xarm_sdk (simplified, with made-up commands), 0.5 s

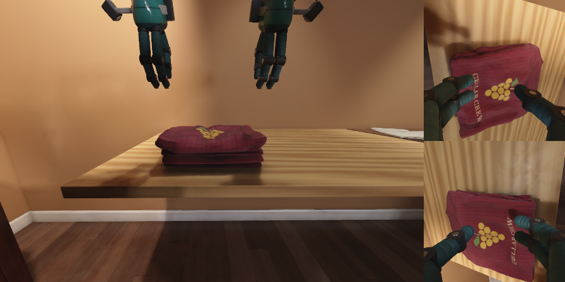R 559 -119 232, 42 0 -91, -91 1 -42, 53, tips 0 -36 145, 12 34 147, -12 34 147. L 555 114 233, 43 -1 -90, 90 0 43, 52, tips 0 35 146, 12 -34 146, -12 -34 147. Base. Head 0 14. Camera 189 0 164, 97 0 -24, 0 -100 0
right.set_servo_cartesian([558.7, -119.1, 232.5, -154.9, 0.2, -90.6])
right.set_gripper_position(356)
right.move_thumb(0.0, -35.5, 145.5)
right.move_index(11.5, 34.2, 146.9)
right.move_middle(-11.5, 34.5, 146.5)
left.set_servo_cartesian([555.1, 114.5, 233.0, 154.6, 0.4, 90.1])
left.set_gripper_position(354)
left.move_thumb(0.0, 35.2, 145.5)
left.move_index(11.5, -34.4, 146.3)
left.move_middle(-11.5, -34.3, 146.7)
base.move(0.0, 0.0, 0.0)
head.move(0.1, 14.0)

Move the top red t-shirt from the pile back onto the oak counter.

right.set_servo_cartesian([513.8, -112.8, 183.9, -144.1, -0.2, -90.7])
right.set_gripper_position(357)
right.move_thumb(0.0, -35.7, 145.5)
right.move_index(11.5, 34.3, 146.9)
right.move_middle(-11.5, 34.6, 146.4)
left.set_servo_cartesian([510.3, 109.4, 184.7, 143.9, 0.3, 89.8])
left.set_gripper_position(357)
left.move_thumb(0.0, 35.3, 145.5)
left.move_index(11.5, -34.8, 146.2)
left.move_middle(-11.5, -34.7, 146.6)
head.move(0.1, 13.8)
